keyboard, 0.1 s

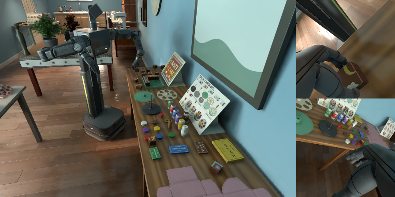R -413 517 1227, 0 100 0, 87 0 -50, 81, tips 13 -10 103, 18 89 104, 3 90 105, -11 90 102, -24 88 86. L -125 742 1868, 25 97 4, 96 -25 14, 42, tips 13 -12 104, 20 -66 105, 5 -67 105, -8 -33 52, -17 -33 47. Base. Camera 806, 1 53 85, 100 -2 0

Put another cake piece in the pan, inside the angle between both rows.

L> d3 r14 s5 q4 x15 ring 0 0 -1
